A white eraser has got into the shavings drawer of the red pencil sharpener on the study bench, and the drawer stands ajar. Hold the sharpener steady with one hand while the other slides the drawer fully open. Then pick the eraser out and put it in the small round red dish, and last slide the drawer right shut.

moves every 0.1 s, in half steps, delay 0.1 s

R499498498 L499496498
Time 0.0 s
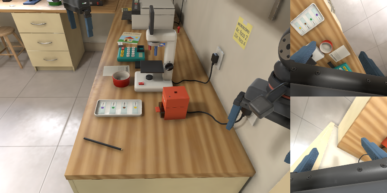C539 R561582315500600500427500569110e559544189 L437572440500600500427500568110e316533404

R497500505502498499500 L507502492
R491504515503496500500 L516508482502504499492
R485510532506492498500 L532520469502508496500
R479518547507488497500 L546530458504512492493
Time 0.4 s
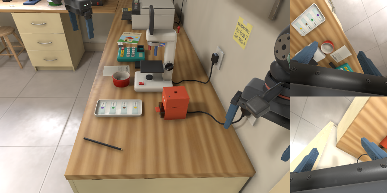C539 R560583318500600502425499567110e560545191 L440575437501600501429500570102e317534405

R473524562513482494500 L561540448505516491500e539514507
R469528573518476493500 L568546441506520488493e545516508
R466530579522470492500 L572546437506524485500e545520508
R464530583525468493500 L573548434509528483493
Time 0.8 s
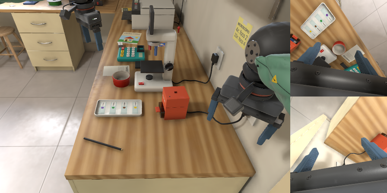C539 R553590333503599513415496553110e560548200 L454584426509599504440503580088e323537406

R465528582527466492500 L572548437509530483500
R465528582528464490500e498530545 L572548437508530481493
R464532583528462490500 L574550436508530481500
R465532584528462490500 L574550436509530480492e551528506
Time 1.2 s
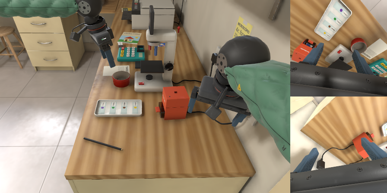C539 R546596351503595532404494528110e559554207 L470595413523597507458504591074e330543408

R468532582527464492500 L573550441509530483500
R467532583527466492500 L576552442509530483493
R469536579525470493500 L575556450507526484500
R468536579522472492500 L577560456506524485495e570540501
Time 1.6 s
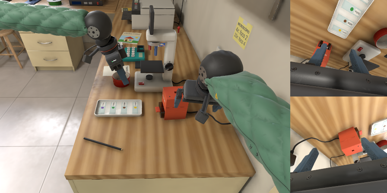C539 R539604368499587549400496503110e558562216 L486607402536593506478501598059e340549408

R475534571519476495500 L572558468504518489500
R479532563515482496500 L567554477504514492500
R485526548510490497500e488526543 L554544487503508495500
R489518532e490508536 L536530497
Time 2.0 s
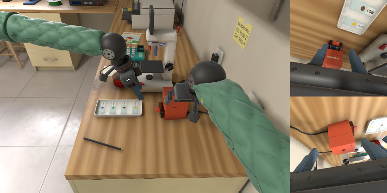C539 R535612382494582557401500490110e556568225 L500619397541591505489500599054e351555408

R494506515 L519516498
R497500505502500499500 L506504498500500497497
hold
L499496498500500500500
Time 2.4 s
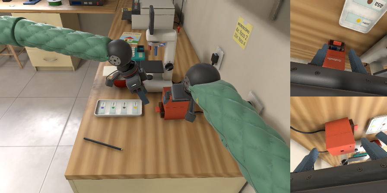C539 R534613384494582558401501490110e556568227 L502621397543590505489500599051e353557408

hold
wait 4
R497496497
R497494497 L497494497
R497494497
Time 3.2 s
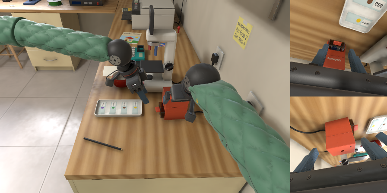C539 R534613384494582558401501490110e556568227 L502621397542591505489500599051e354557408

R497494497 L497494497
hold
hold
R498506494511500501500 L507508499
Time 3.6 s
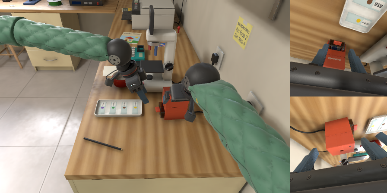C539 R534612384494582558401501490110e556567227 L502621397542591505489500599051e353556408

R498518494521500504500 L518522501
R498536507527500504500 L533542499e551524493
R495544529528500503500 L541552500500500500497
R494550543520500502500 L541558503
